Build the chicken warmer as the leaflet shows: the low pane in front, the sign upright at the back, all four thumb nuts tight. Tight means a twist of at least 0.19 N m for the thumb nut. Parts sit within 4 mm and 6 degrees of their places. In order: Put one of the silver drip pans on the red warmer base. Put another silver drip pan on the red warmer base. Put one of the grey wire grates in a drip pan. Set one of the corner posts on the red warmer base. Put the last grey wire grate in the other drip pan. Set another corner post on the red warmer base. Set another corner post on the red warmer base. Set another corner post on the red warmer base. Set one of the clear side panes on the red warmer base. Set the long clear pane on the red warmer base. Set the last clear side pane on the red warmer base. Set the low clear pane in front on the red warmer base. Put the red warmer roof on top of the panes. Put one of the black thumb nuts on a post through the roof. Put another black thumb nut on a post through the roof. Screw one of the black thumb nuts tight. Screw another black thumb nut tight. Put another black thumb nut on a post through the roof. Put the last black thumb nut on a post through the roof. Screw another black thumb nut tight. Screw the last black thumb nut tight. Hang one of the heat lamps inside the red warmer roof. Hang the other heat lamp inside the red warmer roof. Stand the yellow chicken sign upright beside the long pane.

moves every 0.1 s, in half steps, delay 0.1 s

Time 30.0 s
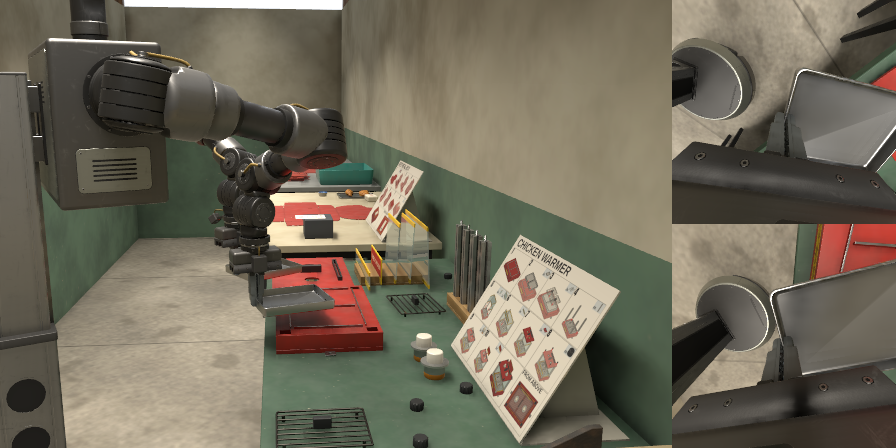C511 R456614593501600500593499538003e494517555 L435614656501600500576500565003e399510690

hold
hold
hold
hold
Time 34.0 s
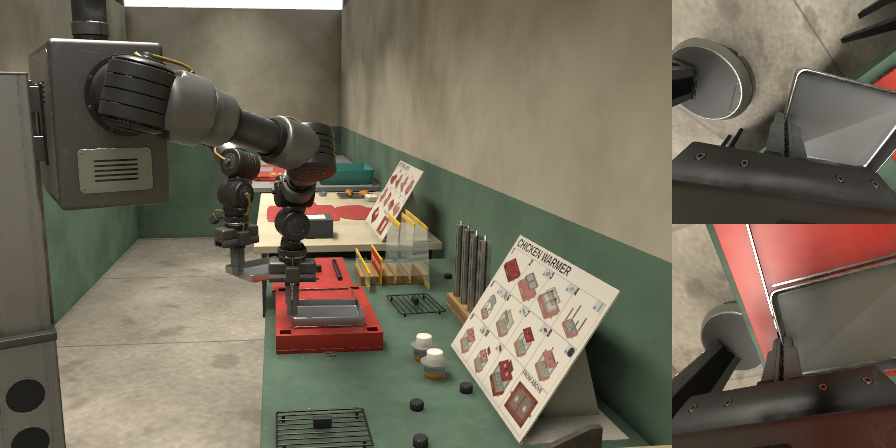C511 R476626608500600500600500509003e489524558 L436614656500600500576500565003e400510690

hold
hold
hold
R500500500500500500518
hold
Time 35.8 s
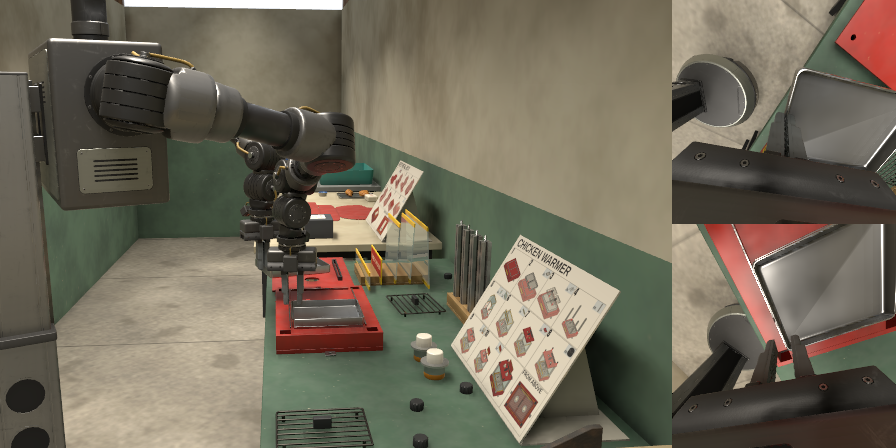C511 R478614594501600500599499488028e502518545 L458609649498600499593502536003e418506680

R518466404498538501500e554470425 L562516479500528500500e555504457
R517468402498540501500e549458429 L552526483502528499500
R516470401498538501500e544468422 L543530488502524499500
R516478401498538501500e540484413 L528532491500518497500
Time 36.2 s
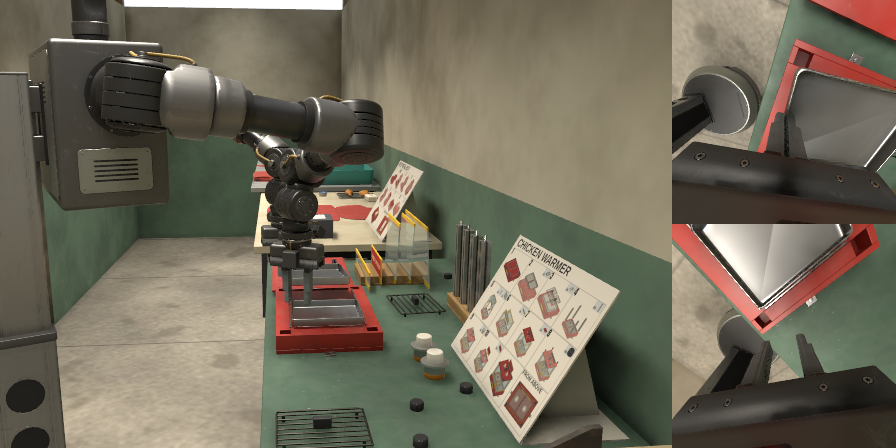C511 R482607574500600500592500461035e513512529 L469614645497600500599503517003e429509671

R518484397498540501500e533490410 L517526492499514498500
R518494397498540501500 L508516497500508497500
R516506398500538500500 L502508499502504499500
R515518399500538500500
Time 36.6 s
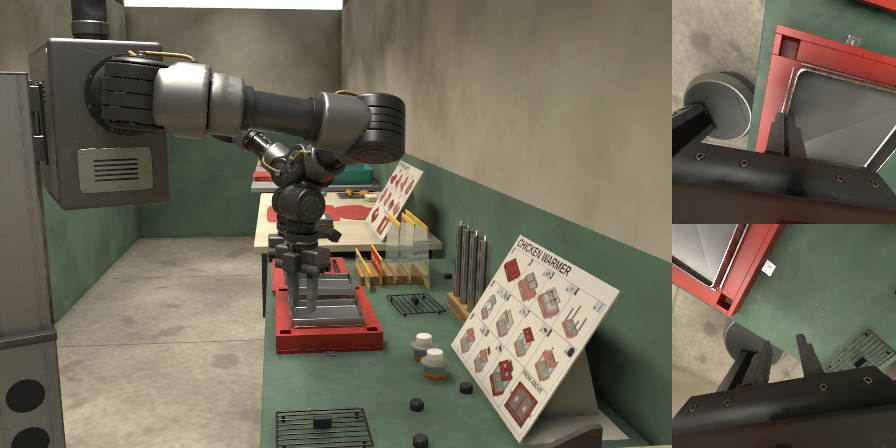C511 R486605552500600500577500436035e519511508 L472618644497600500600503510003e431512668

R516524401498538501500
R519526401498538501500 L500498500
R519526401500538500500 L500498500499500498500
R517526400499540498500
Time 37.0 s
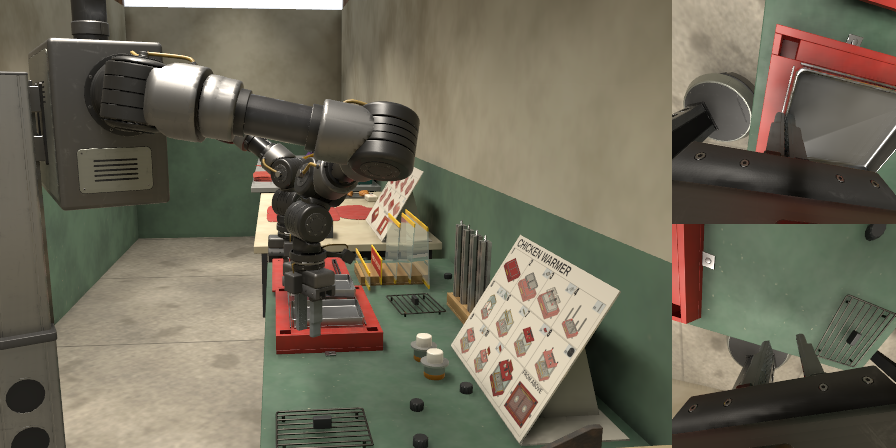C511 R490610531500600500556500417035e520515485 L472618644497600500600503509003e431512668

R516526401500540500500
R517526405500538500500
R517528402500538500500
R516526411500534500500
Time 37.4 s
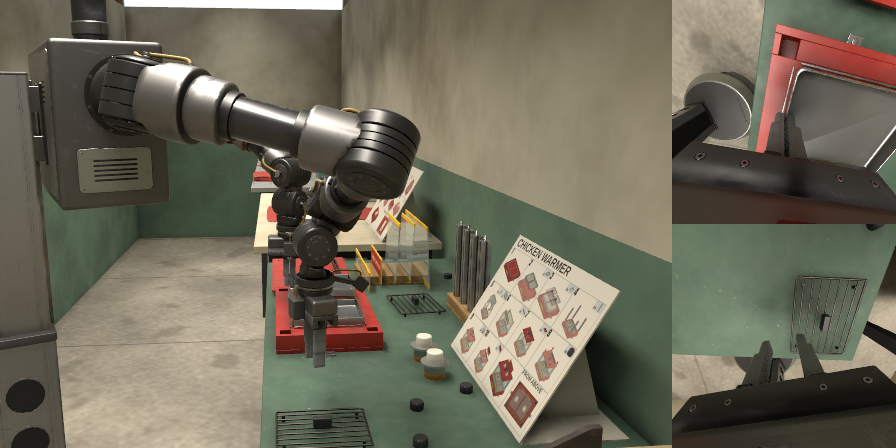C511 R493616510500600500529500404035e514517460 L472618644497600499600503509003e431512668

R512522426500528500500
R510516443500524500500
R508514457500518500500 L500500503
R505510474499512498500
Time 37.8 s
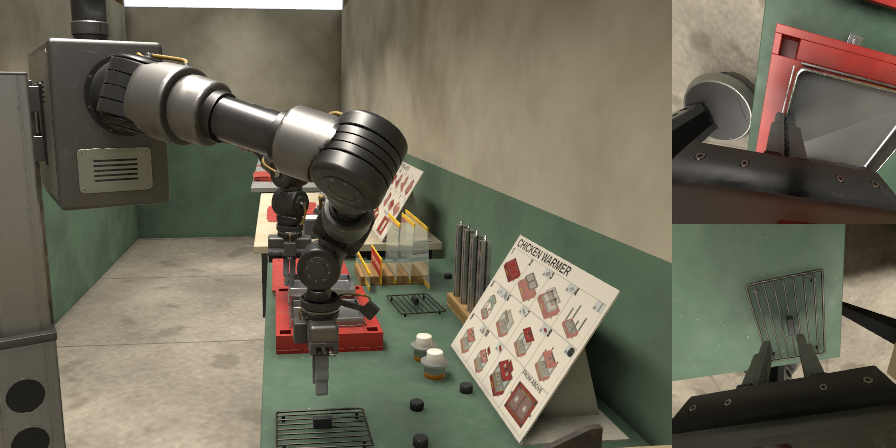C511 R495620496499600500511500401035e508517446 L471618644497600500600503509003e431512668

R503506488
R500502497
L502498499
hold
hold
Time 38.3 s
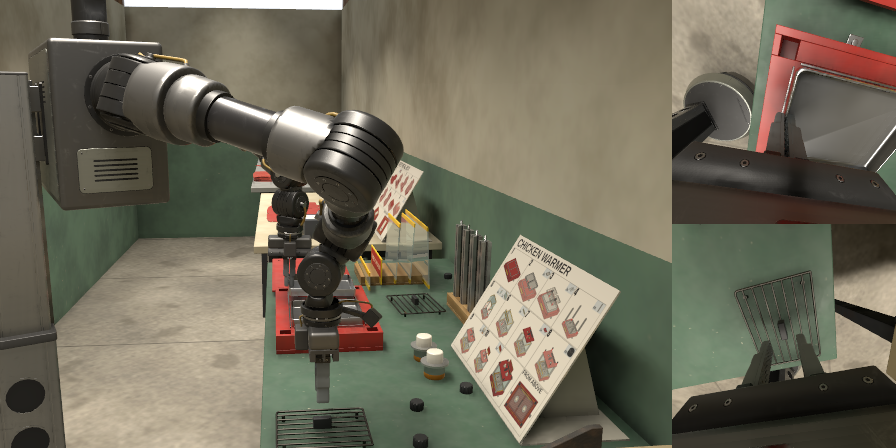C511 R496621495500600500509500400035e507517445 L472619644497600500600503509003e431512668

L498498501
L498502501
L500512500
L500516500
L500516500
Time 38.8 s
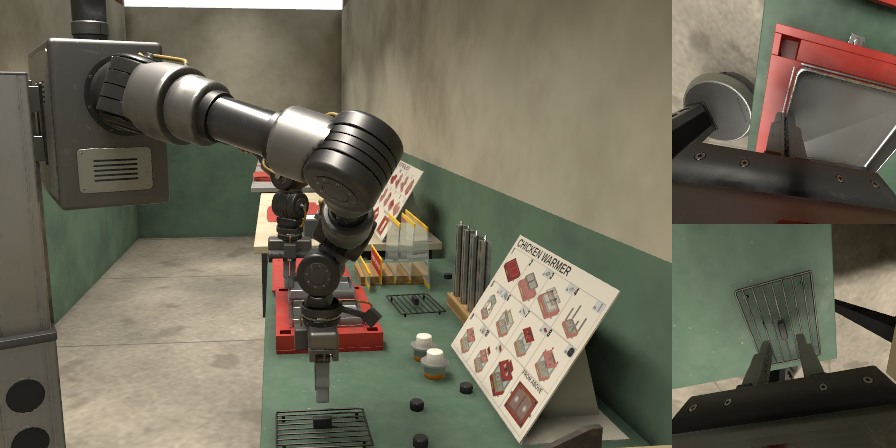C511 R496621495500600500509500400035e507517445 L471621644497600499600503509003e431513667

R500500500 L500514500
L499514498
L502510499
L503504500
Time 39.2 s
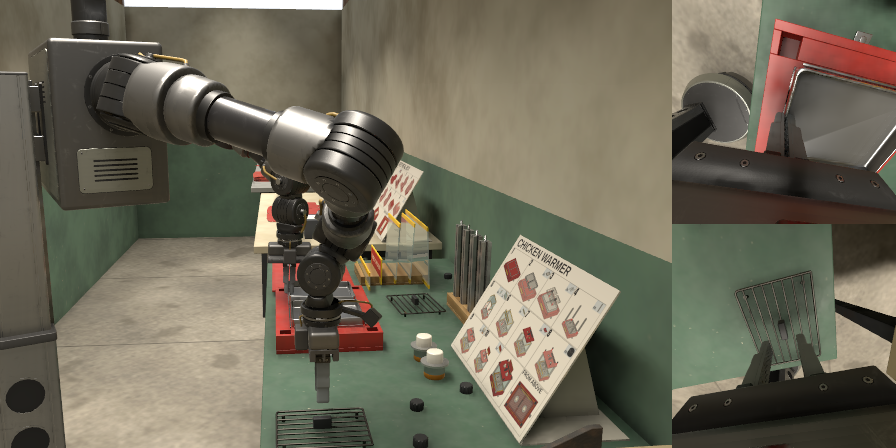C511 R496621495500600500509500400035e507517445 L471624644497600499600503509003e431516666

L504500502
hold
L503500500
L502504499500498497500
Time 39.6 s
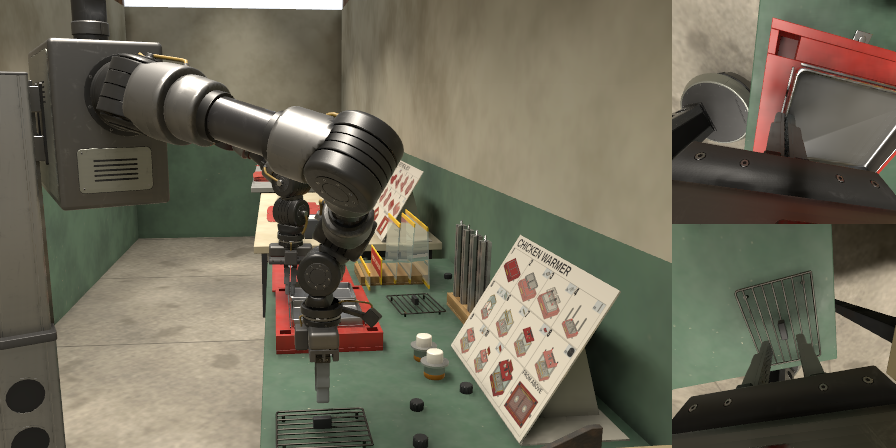C511 R496621495500600500509500400035e507517445 L472624644497600500600503509003e431516666

L500508500501498494500
L498508501
L497506500500500497500
L499502498
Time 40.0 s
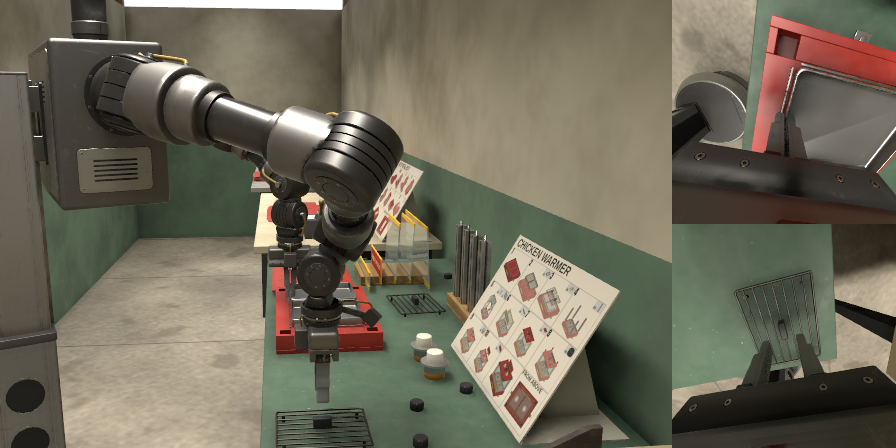C511 R496621495500600500509500400035e507517445 L472626644500600500599500510003e430517667

hold
hold
L500500500
hold
L502500499
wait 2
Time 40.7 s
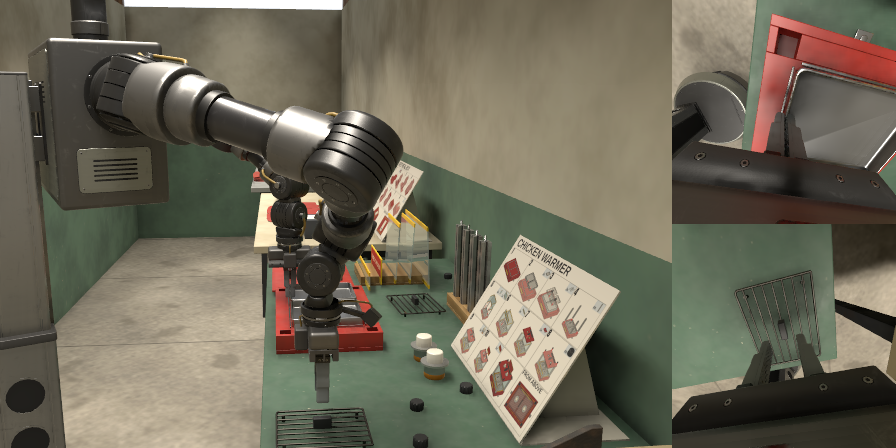C511 R496621495500600500509500400035e507517445 L472626644500600500599500510003e430517667

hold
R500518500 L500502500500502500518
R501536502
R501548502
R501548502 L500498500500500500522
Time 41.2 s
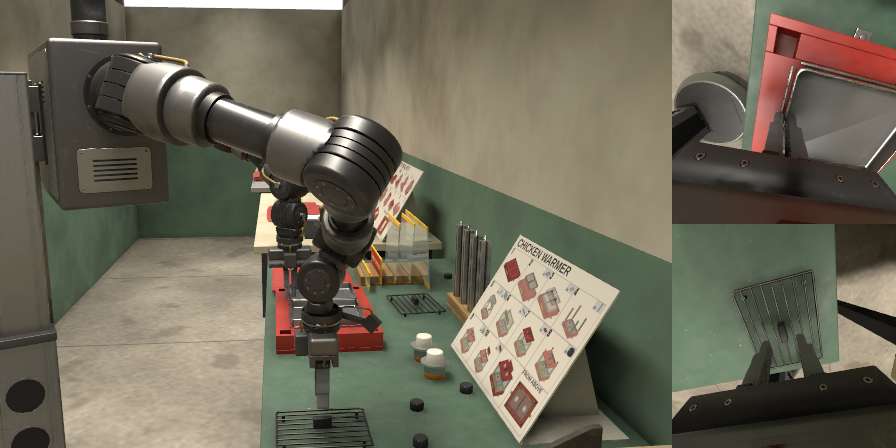C511 R496626495500600499509499400035e507521447 L472626644500600500600500509019e431518666

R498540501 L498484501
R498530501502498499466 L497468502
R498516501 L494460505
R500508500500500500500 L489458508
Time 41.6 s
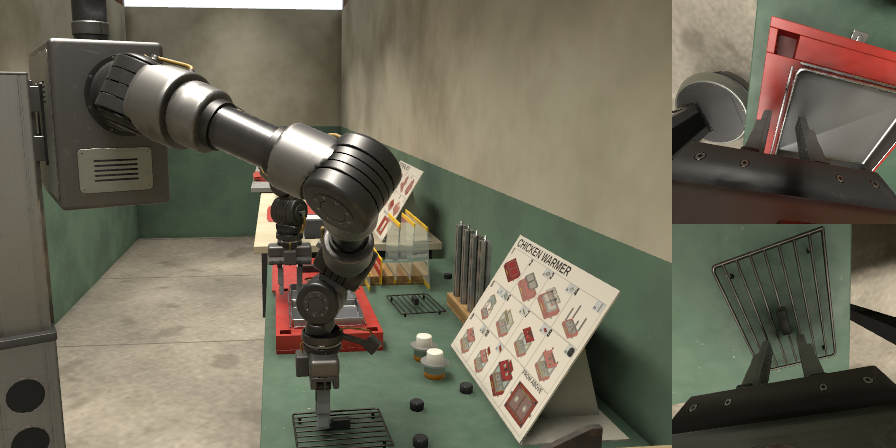C511 R496635495500600500510500400034e506525448 L472622644500600500600500509034e429514669

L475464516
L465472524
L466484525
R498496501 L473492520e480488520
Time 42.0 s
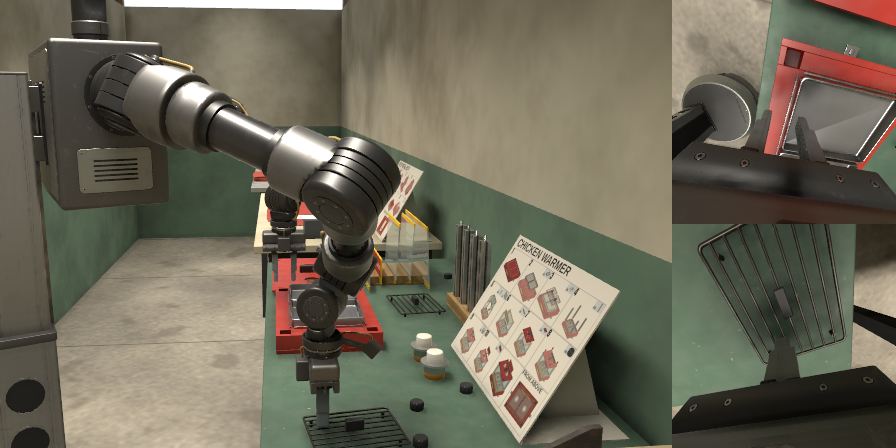C511 R496635495500600500510500400000e506525448 L466615648500600500600500509034e424509675

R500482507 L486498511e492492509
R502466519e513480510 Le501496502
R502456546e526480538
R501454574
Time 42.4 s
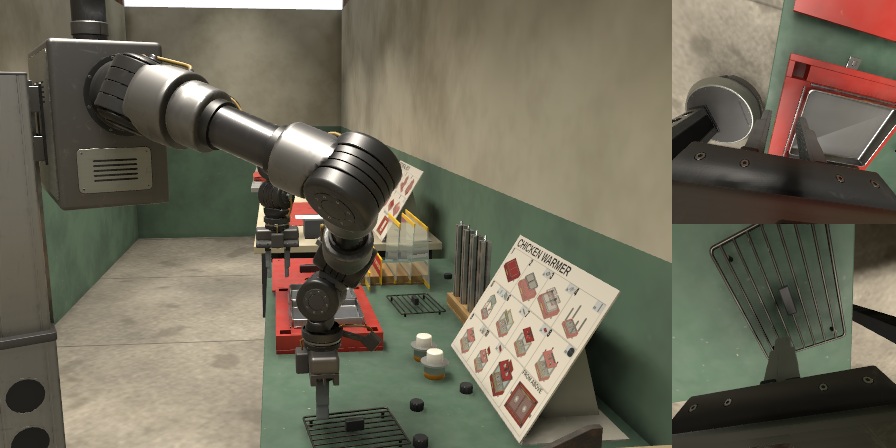C511 R496630498500600500509500400000e509522452 L464614650500600500600500509034e423508676

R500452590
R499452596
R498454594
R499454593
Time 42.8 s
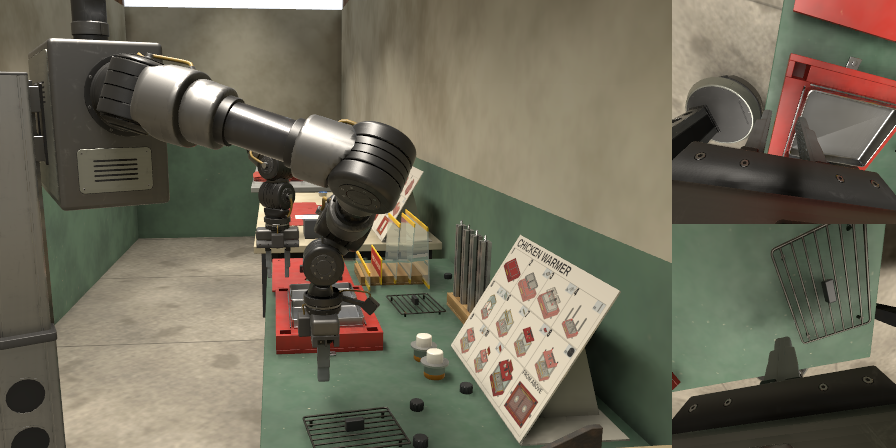C511 R496620517500600500510500400000e516520470 L464614650500600500600500509034e423508676

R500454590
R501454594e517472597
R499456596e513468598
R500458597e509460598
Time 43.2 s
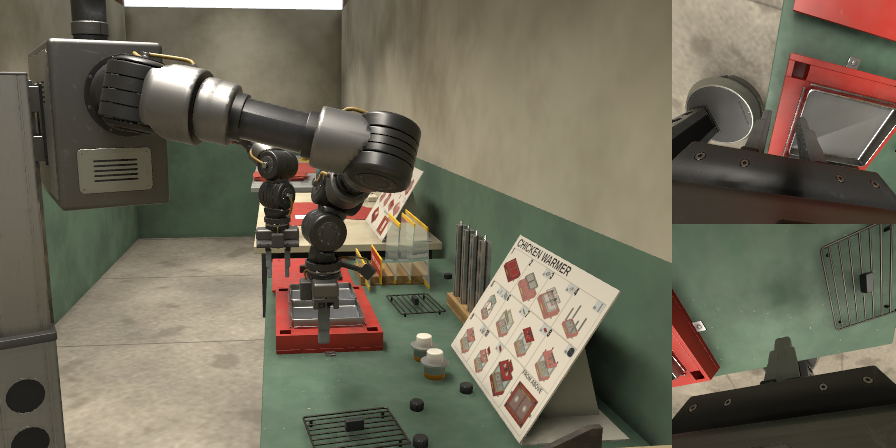C511 R496610537500600500509500400000e520515491 L464614650500600500600500509034e423508676

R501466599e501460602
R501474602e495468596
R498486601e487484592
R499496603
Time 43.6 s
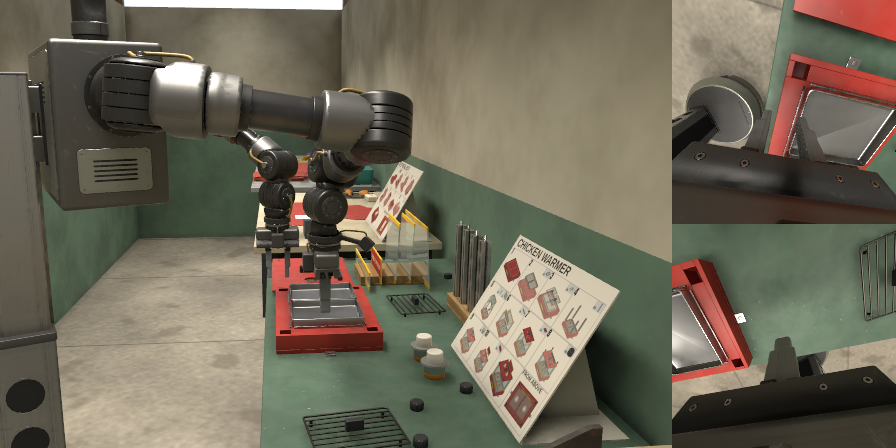C511 R496604559500600500509500400000e519509512 L464614650500600500600500509034e423508676

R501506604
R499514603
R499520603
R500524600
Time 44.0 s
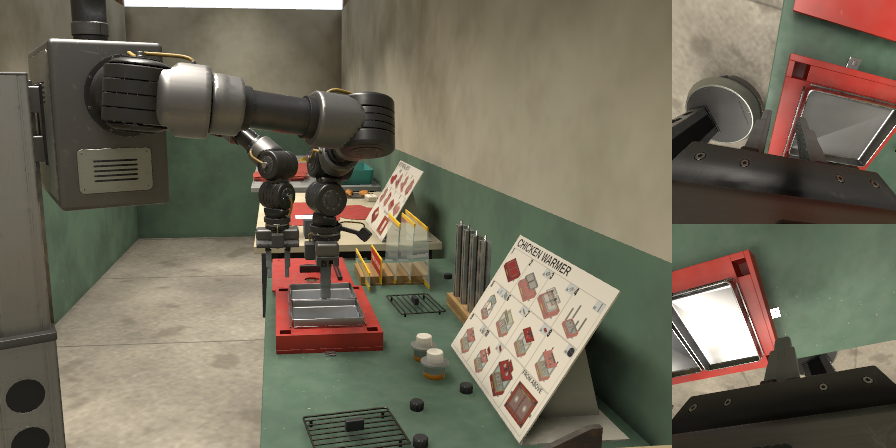C511 R496605581500600499510499400000e512511532 L464614650500600500600500509034e423508676

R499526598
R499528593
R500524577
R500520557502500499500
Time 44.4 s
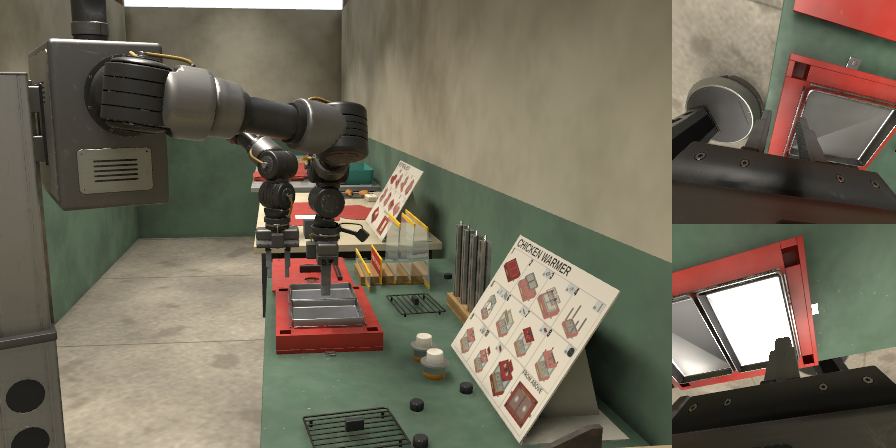C511 R496611602499600499510499400000e500515549 L464614650500600500600500509034e423508676

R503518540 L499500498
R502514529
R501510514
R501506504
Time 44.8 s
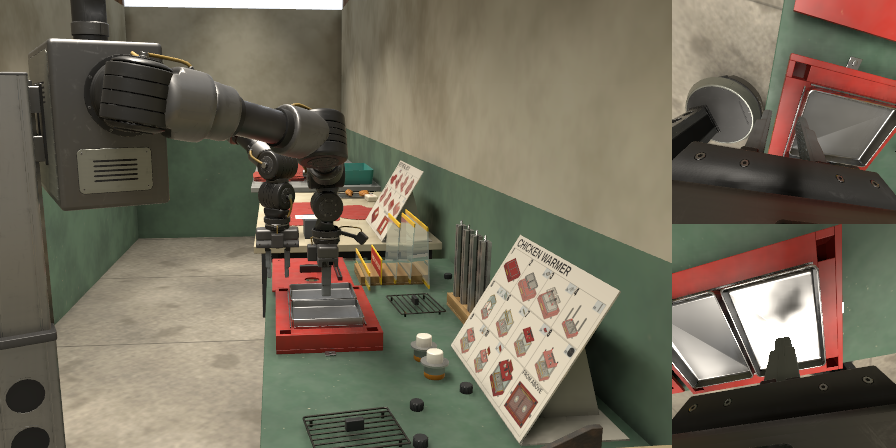C511 R496614610500600500510500400000e493518556 L464614650500600500600500509034e423508676

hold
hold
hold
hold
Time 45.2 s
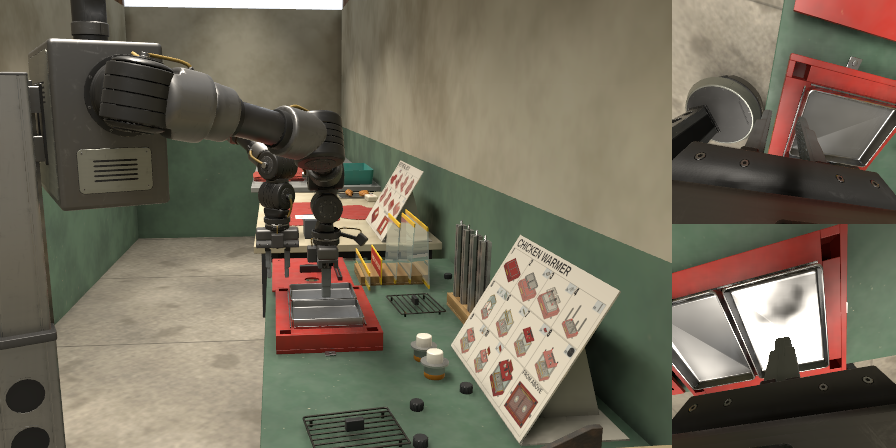C511 R496615610500600500510500400000e493518556 L464614650500600500600500509034e423508676

R502492479500500500534
R504486452500498500500
R508482424e561478432
R511482404500498500500
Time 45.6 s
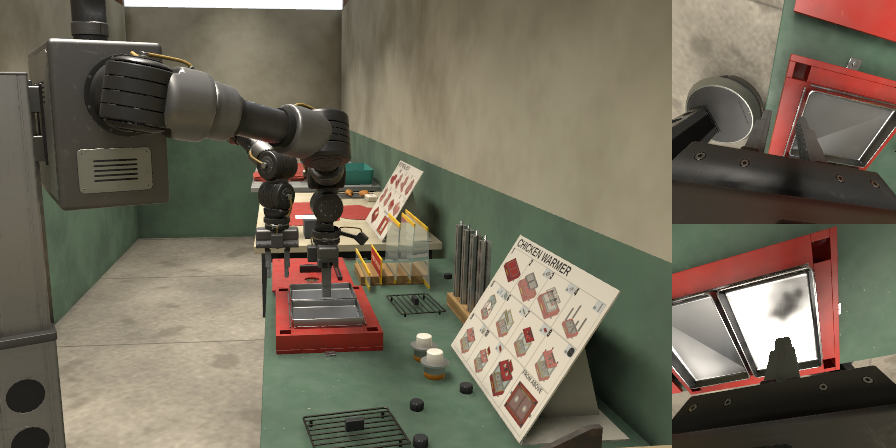C511 R497613604500600500510500401008e501515547 L464615650500600500600500509034e423508676

R513486393500496500500
R513490393
R514492392500496503500
R515496394498496501500
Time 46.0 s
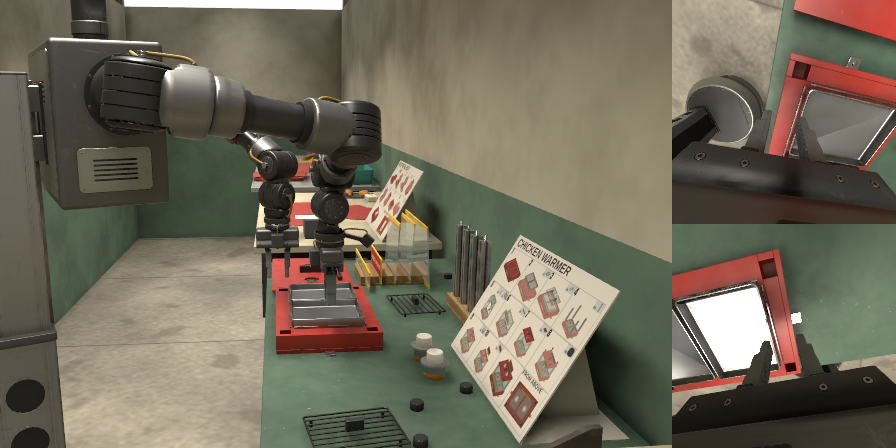C511 R500610581501600501512500401034e514513526 L464614650500600500600500509034e423508676

R515500394498496501500
R515504394498496501500
R514508392e521492402
R513510393500496500500
